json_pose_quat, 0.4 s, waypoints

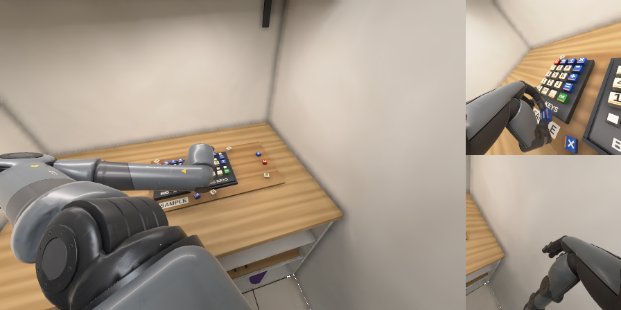R 449 -54 409, 0 1 -100, 100 -1 0, 96, tips 17 -13 122, 29 106 123, 6 107 125, -18 107 121. L 227 504 66, -1 0 -100, 60 -80 -1, 6, tips 17 -30 108, 25 -61 110, 6 -44 67, -13 -41 59. Base. Head 50 42. Camera 104 64 607, 48 57 -67, 76 -65 0
{"right": {"position": [0.449, -0.054, 0.409], "rotation": [0.002, -0.711, -0.703, -0.002], "gripper": 0.096, "thumb": [0.017, -0.013, 0.122], "index": [0.029, 0.106, 0.123], "middle": [0.006, 0.107, 0.125], "ring": [-0.018, 0.107, 0.121]}, "left": {"position": [0.227, 0.504, 0.066], "rotation": [0.003, -0.949, -0.315, 0.003], "gripper": 0.006, "thumb": [0.017, -0.030, 0.108], "index": [0.025, -0.061, 0.110], "middle": [0.006, -0.044, 0.067], "ring": [-0.013, -0.041, 0.059]}, "base": [0.000, 0.000, 0.000], "head": [0.868, 0.730]}

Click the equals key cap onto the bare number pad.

{"right": {"position": [0.450, -0.054, 0.408]}, "left": {"position": [0.294, 0.507, 0.065], "rotation": [0.002, -0.998, 0.069, 0.007], "gripper": 0.000, "thumb": [0.020, -0.046, 0.100], "index": [0.024, -0.044, 0.099], "middle": [0.006, -0.045, 0.063], "ring": [-0.013, -0.042, 0.057]}}
